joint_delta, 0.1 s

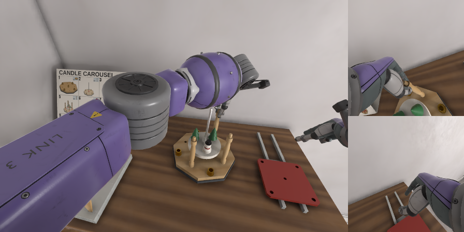R joints 131 72 -117 108 -139 47 -59, 598 -339 973, 44 39 -81, 66 -75 0, 22, tips 15 21 125, 15 73 126, 6 43 74, -10 40 66. L joints 118 -12 -96 35 -119 72 -111, 688 -79 973, 0 0 -100, -96 -27 0, 6, tips 15 -31 124, 16 -60 125, 7 -45 63, -10 -43 56. Torso joints 418. Base. Head 9 36. Camera 177 14 1314, 80 12 -59, 15 -99 0

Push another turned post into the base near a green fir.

Rt500500500i500500500m500500500r500500500 L497500498500499497501494t502489497i501511497m500500500r500500500 B500500500
